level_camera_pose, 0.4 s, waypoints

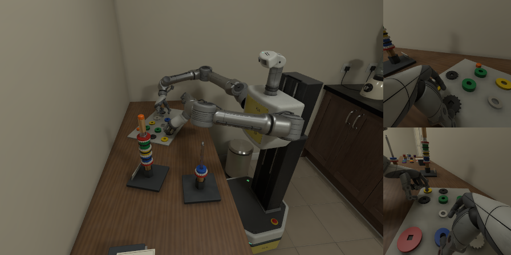R -175 652 1238, 40 87 -30, -60 0 -80, 31, tips 14 18 123, 16 83 125, 7 47 80, -11 43 71. L -128 667 1061, -35 87 35, 70 0 71, 31, tips 14 -18 123, 16 -84 124, 7 -47 80, -11 -44 71. Base. Camera 710, 1 52 85, 100 -2 0
R456663559540587470440500420031t500500500i500500500m500500500r500500500 L468667515465587535570500571031t500500500i500500500m500500500r500500500 B500500500

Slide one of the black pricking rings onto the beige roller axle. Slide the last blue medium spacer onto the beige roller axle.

R457666561540587470440500420031m500501499 Li500501500
